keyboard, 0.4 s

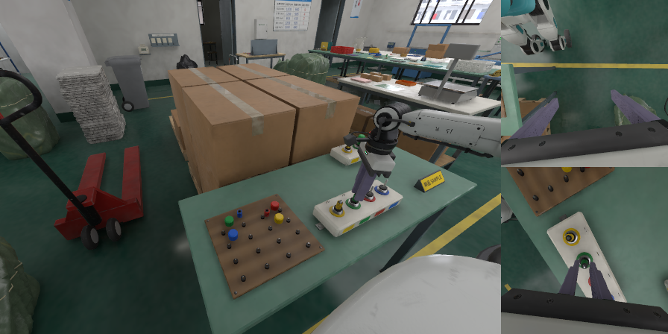R 349 442 457, 0 100 0, 18 0 98, 25. L -479 248 0, 0 100 0, -82 0 -58, 128. Base. Camera 528, 0 59 81, 100 0 0

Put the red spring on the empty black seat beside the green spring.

R> a40 r29 s2 q11 z3
